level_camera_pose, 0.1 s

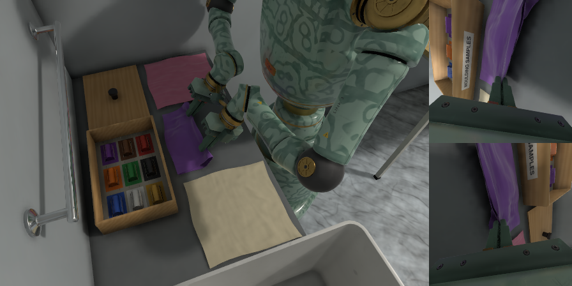R -82 746 671, -58 79 -20, -75 -61 -26, 3. L -36 744 529, -58 79 -19, 75 61 25, 2. Base. Camera 782, 0 81 59, 100 1 0
R479687418442579480425439474003 L491686382442579481575561525002 B500500500

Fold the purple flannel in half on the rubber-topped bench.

R483689419439577480427436475002 L494688383440577479573564525000
